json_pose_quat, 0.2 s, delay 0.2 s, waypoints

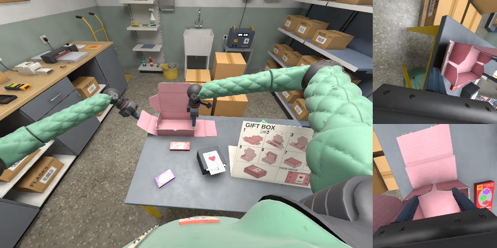R 694 -200 83, 0 0 -100, -97 25 0, 83. L 782 140 80, -12 -51 -85, -21 -83 52, 0. Base. Head -13 47. Camera 140 -18 675, 66 -16 -74, -23 -97 0
{"right": {"position": [0.694, -0.200, 0.083], "rotation": [0.001, 0.614, -0.789, 0.003], "gripper": 0.083}, "left": {"position": [0.782, 0.140, 0.080], "rotation": [0.269, 0.955, -0.119, -0.031], "gripper": 0.000}, "base": [0.000, 0.000, 0.000], "head": [-0.234, 0.821]}

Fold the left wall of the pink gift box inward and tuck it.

{"right": {"position": [0.694, -0.200, 0.074], "rotation": [-0.002, 0.613, -0.790, -0.002], "gripper": 0.084}, "left": {"position": [0.770, 0.090, 0.100], "rotation": [0.346, 0.932, -0.109, -0.018], "gripper": 0.040}, "base": [0.000, 0.000, 0.001], "head": [-0.226, 0.816]}
